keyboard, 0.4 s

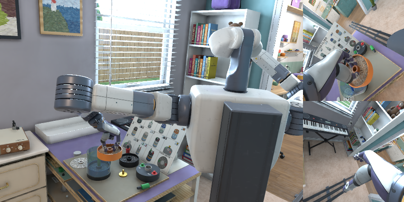R 496 220 1346, 0 100 0, 4 0 100, 96, tips 15 -12 123, 21 106 124, 4 106 125, -13 107 122, -28 104 102. L -154 496 990, -8 99 12, -85 0 -53, 21, tips 15 -28 124, 24 -63 125, 6 -65 125, -10 -41 57, -22 -41 52. Camera 710, 2 26 97, 100 -7 0

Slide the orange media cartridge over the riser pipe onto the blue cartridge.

L> a51 f3 w77 x15 ring -1 -1 -1
